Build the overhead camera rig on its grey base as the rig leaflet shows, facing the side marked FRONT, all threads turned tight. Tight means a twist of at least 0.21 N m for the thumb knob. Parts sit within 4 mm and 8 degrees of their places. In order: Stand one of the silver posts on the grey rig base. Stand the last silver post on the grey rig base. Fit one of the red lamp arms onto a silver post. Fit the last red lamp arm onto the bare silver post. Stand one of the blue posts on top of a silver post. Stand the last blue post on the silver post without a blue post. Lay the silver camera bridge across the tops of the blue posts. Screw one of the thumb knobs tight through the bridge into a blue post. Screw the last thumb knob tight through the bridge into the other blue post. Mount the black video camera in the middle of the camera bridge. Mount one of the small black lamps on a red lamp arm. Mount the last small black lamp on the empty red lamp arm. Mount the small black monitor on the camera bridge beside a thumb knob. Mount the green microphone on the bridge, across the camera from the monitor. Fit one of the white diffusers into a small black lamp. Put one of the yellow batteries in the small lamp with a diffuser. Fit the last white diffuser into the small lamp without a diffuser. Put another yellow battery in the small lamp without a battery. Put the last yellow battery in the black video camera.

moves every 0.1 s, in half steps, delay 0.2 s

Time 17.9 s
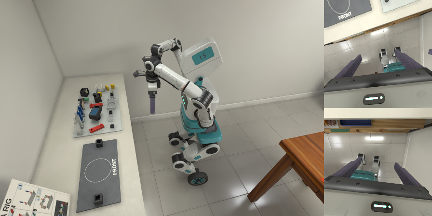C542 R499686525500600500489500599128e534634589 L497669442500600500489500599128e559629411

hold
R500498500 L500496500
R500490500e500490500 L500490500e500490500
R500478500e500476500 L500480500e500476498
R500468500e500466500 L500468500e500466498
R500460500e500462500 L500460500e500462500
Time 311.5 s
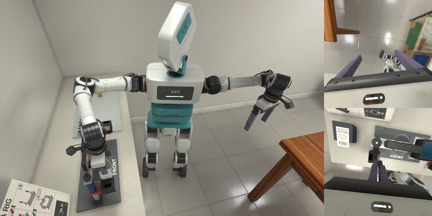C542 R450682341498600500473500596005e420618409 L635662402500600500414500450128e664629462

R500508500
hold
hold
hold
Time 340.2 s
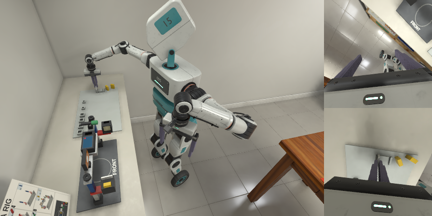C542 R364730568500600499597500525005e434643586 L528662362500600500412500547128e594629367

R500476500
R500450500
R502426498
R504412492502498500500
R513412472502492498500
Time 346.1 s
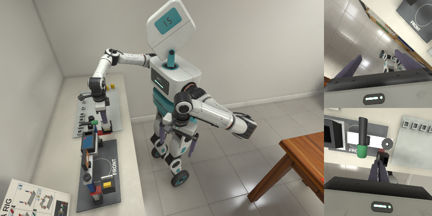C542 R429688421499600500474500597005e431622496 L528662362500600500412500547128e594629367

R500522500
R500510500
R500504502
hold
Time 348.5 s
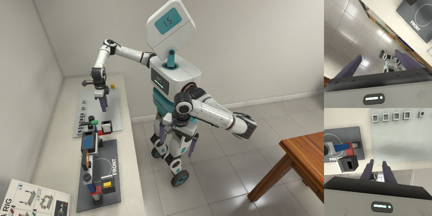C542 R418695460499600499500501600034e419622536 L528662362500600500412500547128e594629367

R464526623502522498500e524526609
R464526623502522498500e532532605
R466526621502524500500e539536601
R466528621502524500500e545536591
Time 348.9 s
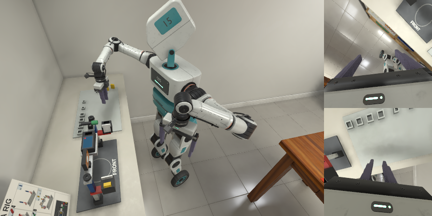C542 R410701487499600499517501599034e423627562 L528662362500600500412500547128e594629367

R464528621502522500500
R464526621502522500500
R464526623502522500500
R464526621502522500500
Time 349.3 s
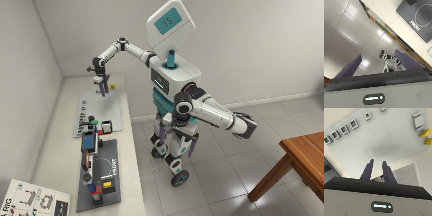C542 R402707514500600499534501594034e433636583 L528662362500600500412500547128e594629367

R464526621502524500500
R464528621502524502500
R464528621502522502500
R464526619502522500500
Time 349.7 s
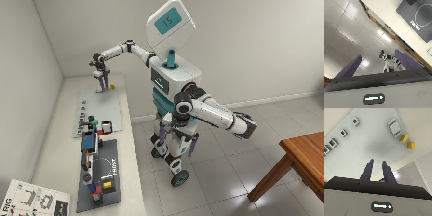C542 R394713542500600499550500587034e446645597 L528662362500600500412500547128e594629367

R467522605502520500500
R475520585502516502500e514514506
R482518557502510502500
R489518530502506502500
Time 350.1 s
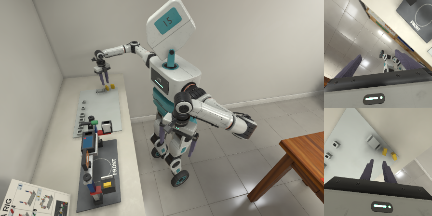C542 R387719568500600500564500577034e453649602 L528662362500600500412500547128e594629367

R496518512
R498512502
R500508498500500500500
hold
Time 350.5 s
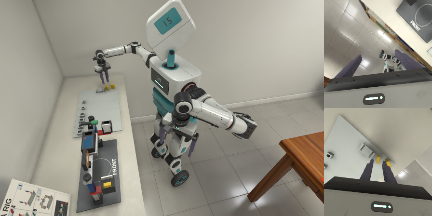C542 R384723576500600500568500573034e454650602 L528662362500600500412500547128e594629367

R498502500
R498502500
hold
hold
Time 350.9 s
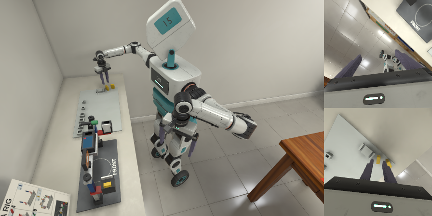C542 R384725576500600500568500573034e454650602 L528662362500600500412500547128e594629367

hold
R504516500500498500500
R504532500500496500500
R504538500500496500500
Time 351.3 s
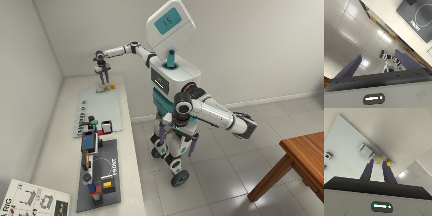C542 R384725576500600500568500574034e454650602 L528662362500600500412500547128e594629367

R500536500
R500532500
R500524500
hold
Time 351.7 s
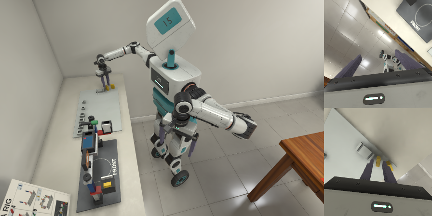C542 R385733576500600501566500575034e453650602 L528662362500600500412500547128e594629367

R500502500
hold
R500500500500500500466
hold
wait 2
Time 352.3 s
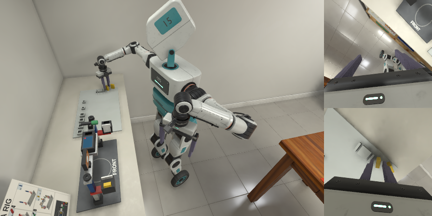C542 R385736576500600500566500575034e453650602 L528662362500600500412500547128e594629367

hold
hold
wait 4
R500478500
R500452500
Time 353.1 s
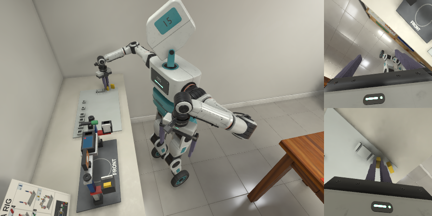C542 R385736576500600500566500575014e453649602 L528662362500600500412500547128e594629367

R500428500
R502412498500498498500
R504406488
R507410474500496500500
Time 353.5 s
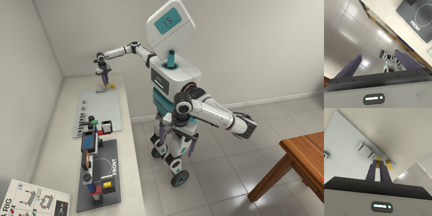C542 R385726576499600500566500575014e455650603 L528662362500600500412500547128e594629367

R516424441500488500500
R525440413500482498500
R530458393502480498500
R534474383500478498500
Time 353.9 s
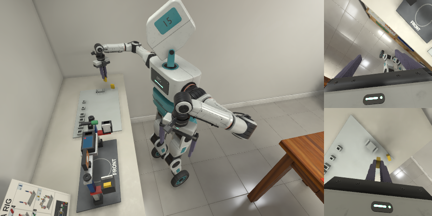C542 R387707569499600500562501578014e454649602 L528662362500600500412500547128e594629367

R536480379498476500500
R536478377498476500500
R536478377498478498500e448462452
R534478377498478498500e446456444
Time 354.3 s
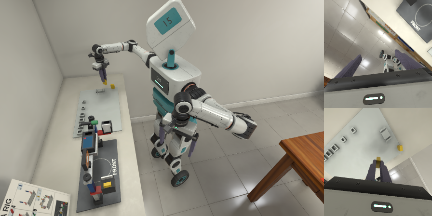C542 R394699544499600501548500588014e446644597 L528662362500600500412500547128e594629367

R534476379498476500500e448454436
R536478379498476500500e450454426
R534478377498476500500
R534478377498476500500
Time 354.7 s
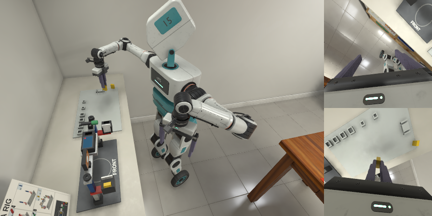C542 R402694517499600501532499595014e434635584 L528662362500600500412500547128e594629367

R534478377498478500500
R534478379498478500500e470462395
R534476379498476500500
R534476379498476500500
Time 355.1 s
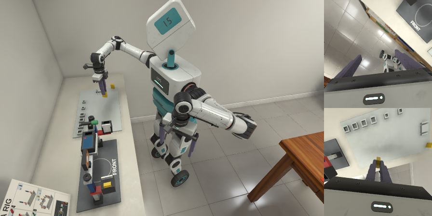C542 R409689490499600501515499599014e423626563 L528662362500600500412500547128e594629367

R534478379498476500500
R534478379498476500500e504480384
R534478379498478500500e516478383
R534478383498478502500e522490387
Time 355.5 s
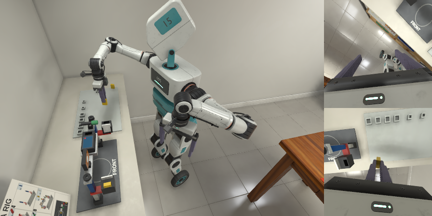C542 R417684463499600501496499600014e420620537 L528662362500600500412500547128e594629367

R529482397498480502500e527496403
R523486417498484500500
R512496446498490500500
R505508472498494502500
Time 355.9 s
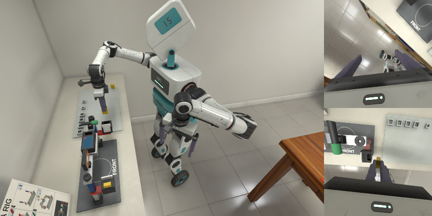C542 R425680437499600501479499598014e425617512 L528662361500600500412500547128e594629367

R502512490
R500510498
R498508500
R498506500
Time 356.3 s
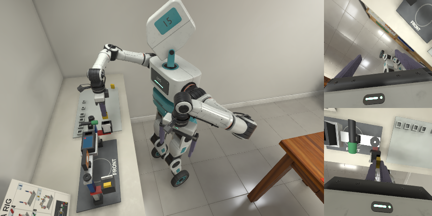C542 R427680429498600500474500597014e428618504 L528662362500600500412500547128e594629367

hold
hold
hold
R498514500
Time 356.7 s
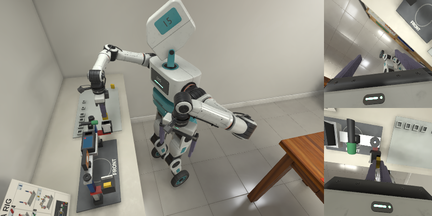C542 R427682429498600500474500597014e427618505 L528662362500600500412500547128e594629367

R498526500
R498526500
R500518500498502498500
R500514500
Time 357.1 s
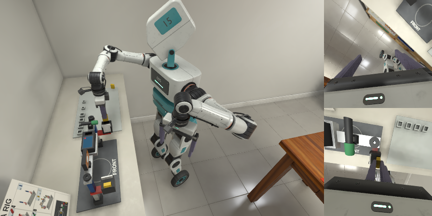C542 R427685429498600500474500597014e427620505 L528662362500600500412500547128e594629367

R500514502500500500500
R500514500
R500512500
R500508500
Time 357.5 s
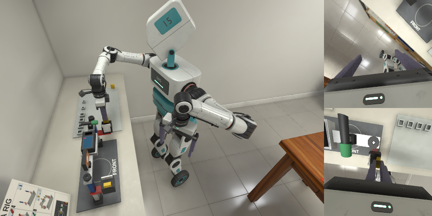C542 R427689430499600499475500597014e426622505 L528662362500600500412500547128e594629367

R500502500
hold
hold
R500514500
R500528500
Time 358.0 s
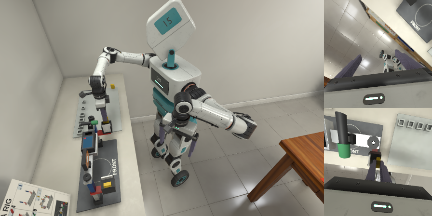C542 R427690429499600499475500597014e426623505 L528662362500600500412500547128e594629367

R500530500
R500520500
R500510500
hold
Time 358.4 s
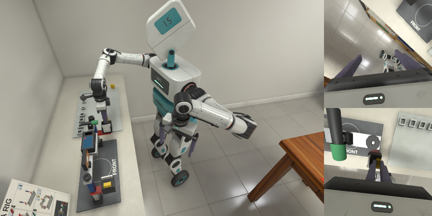C542 R427695429499600499475500597014e425625505 L528662362500600500412500547128e594629367

hold
R500502500500500500512
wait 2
R500500500
R500496500
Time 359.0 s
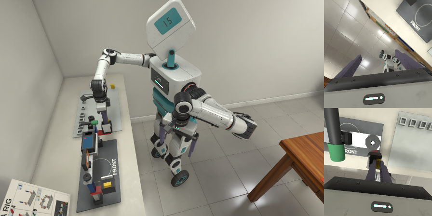C542 R427696429499600499475500597017e425625505 L528662362500600500412500547128e594629367

R500478502
R498462506500504500508
R495462524500516500500
R489474544500530500500
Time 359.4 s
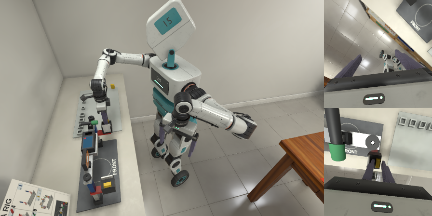C542 R427694430499600499475500597026e425625505 L528662362500600500412500547128e594629367

R484496573500546500500e482482571
R481512595500562500500e481484589
R480520609502572498500
R476522617502576498500
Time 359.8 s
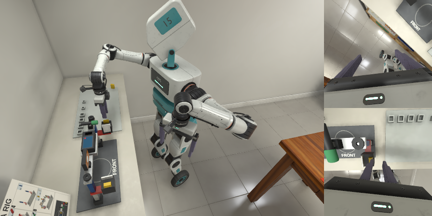C542 R424689439498600499497501600034e423620515 L528662361500600500412500547128e594629367

R474524621500580498500
R476524621500580498500
R478524621502580498500e514512612
R476522621502580500500e524514609
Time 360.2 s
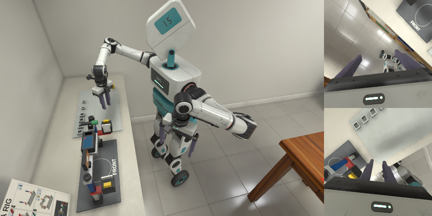C542 R419694465499600499553501585034e420621540 L528662362500600500412500547128e594629367

R476522621502580500500
R476524621502580498500
R476524621502578498500
R476522621502578500500
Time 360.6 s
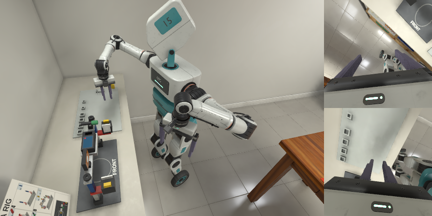C542 R414699492499600500592501539034e425625566 L528662362500600500412500547128e594629367

R474522621502580500500
R474524621502580500500
R474524621504580500500
R474522621504580500500
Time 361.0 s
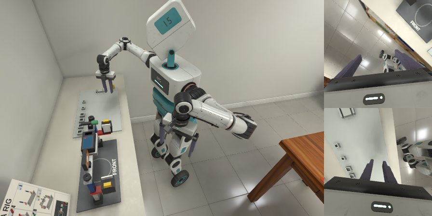C542 R409704518500600499598500479034e437637588 L528662362500600500412500547128e594629367

R474522621502578500500
R474522623502578500500e563550536
R474522623502580500500e557550526
R474522621502580500500e545538517
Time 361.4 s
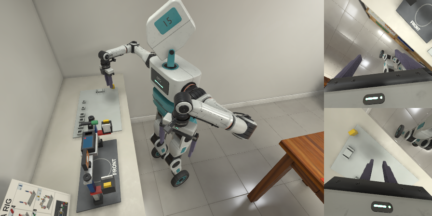C542 R404709545500600499567499426034e453649601 L528662362500600500412500547128e594629367

R476522615504574500500e536522513
R477522603504566500500e524518507
R481528579502550502500
R486536553502532502500
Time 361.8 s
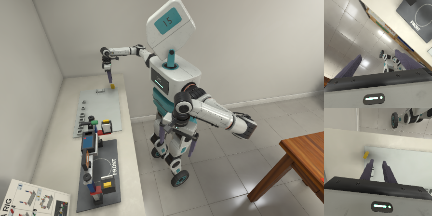C542 R399715571501600499514499401034e464658606 L528662362500600500412500547128e594629367

R493536528502516500500
R496528510502506500500
R498518502
R498512500502500502500
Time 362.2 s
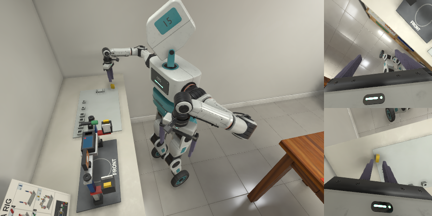C542 R396722583501600499486499401034e467660607 L528662362500600500412500547128e594629367

R500508500
R500504500
hold
hold
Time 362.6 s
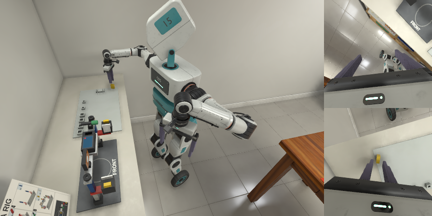C542 R396725584500600500485500401034e467660607 L528662362500600500412500547128e594629367

hold
R502516498
R504530498500498500500
R504536500e504508500
R500536500
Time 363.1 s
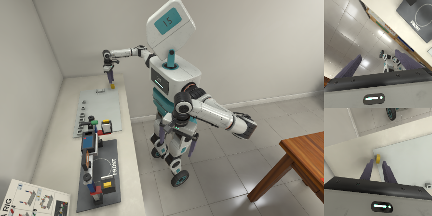C542 R396727583500600500486500401034e467660607 L528662362500600500412500547128e594629367

R500530500
R500522500
R500512500
R500504500
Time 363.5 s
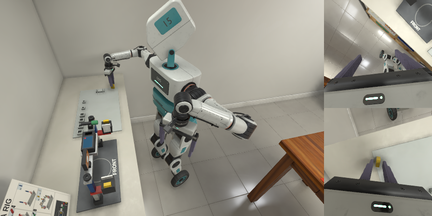C542 R396734583500600500486500401034e467661607 L528662362500600500412500547128e594629367

hold
R502500500500500500465
hold
hold
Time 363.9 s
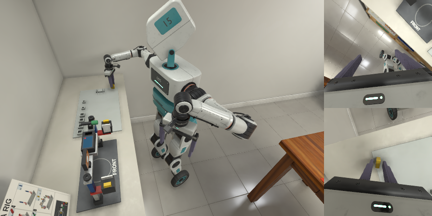C542 R396736583500600500486500401034e467660607 L528662362500600500412500547128e594629367

hold
hold
hold
hold
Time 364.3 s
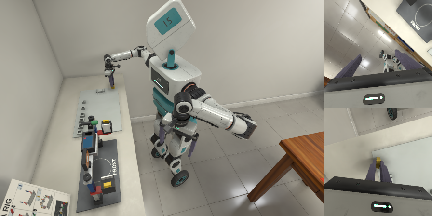C542 R396736583500600500486500401014e467660607 L528662362500600500412500547128e594629367

hold
R498478500
R498454500
R502432494e502504500
R502418486e496502498
R499414468500502500500e482490495
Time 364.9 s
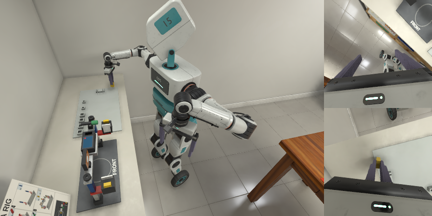C542 R396729583500600500486500401014e467660607 L528662362500600500412500547128e594629367

R500418446e468478491
R501428420500502498500e458472487
R503438400e451466484
R500444392500502500500e443458476
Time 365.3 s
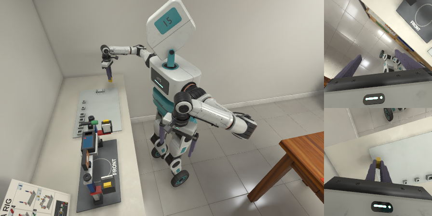C542 R396711574500600500485500401014e464659606 L528662362500600500412500547128e594629367

R500448390498504500500
R500448388498504500500
R502448388498504500500
R502446388
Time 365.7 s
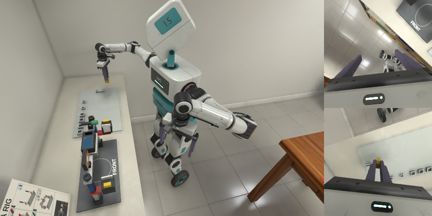C542 R397698550500600500483500401014e452649601 L528662362500600500412500547128e594629367

R500446390498502498500
R500448390498504498500e448432432
R500448390498504500500
R500446390
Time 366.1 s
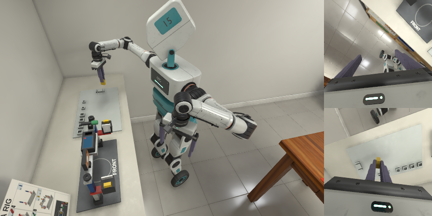C542 R397686525501600500481500402014e438636589 L528662362500600500412500547128e594629367

R502448390500502500500
R500448390500504500500
R500448388498504502500
R502448390498504502500e487452402
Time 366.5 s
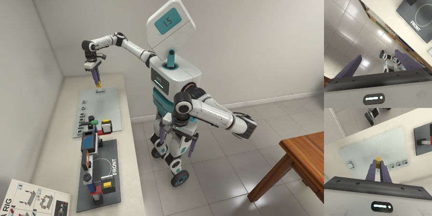C542 R397674500501600501478501402014e428622570 L528662362500600500412500547128e594629367

R502448392e495454398
R501450398498502500500
R501458408498504500500
R500468434
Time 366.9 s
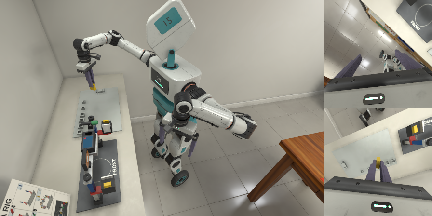C542 R398663476500600500476501403014e425611547 L528662362500600500412500547128e594629367

R501480460
R499492482
hold
R498500500
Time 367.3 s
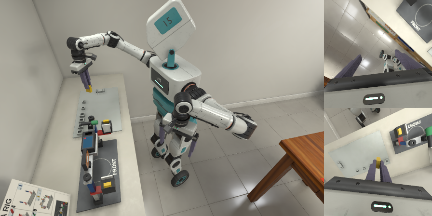C542 R398657463500600500474500403014e426607531 L528662362500600500412500547128e594629367

hold
B500500501
B502500508
B504500520
R500500498 B507500535
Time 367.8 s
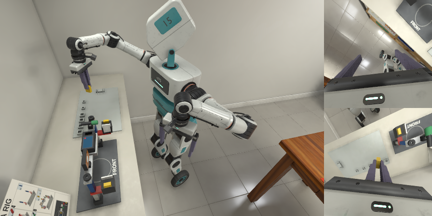C542 R398657463500600500474500403014e426607530 L528662362500600500412500547128e595629367

R502500496 L502502498 B510500548
B512501558
B514501565
B515501569
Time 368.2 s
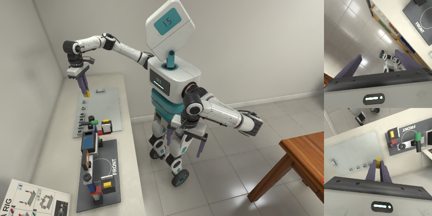C542 R399657447500600500484500401014e420607517 L539662360500600500408500538128e604629372

R500500498 B515501571
B514501569
B513501564
B511501556
